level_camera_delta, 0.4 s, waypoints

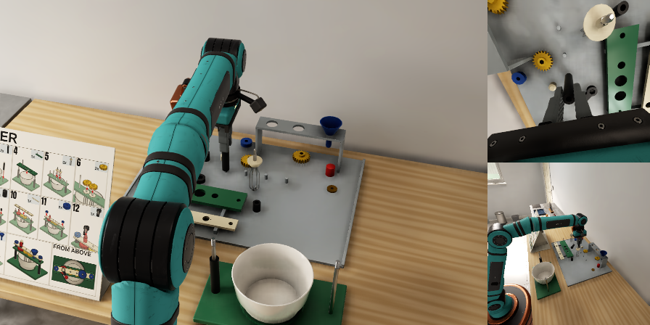R -42 848 1131, 0 100 1, -24 1 -97, 17. Base. Camera 1801, 0 62 78, 100 0 0

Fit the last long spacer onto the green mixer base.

R508413485500500500496 B500500500
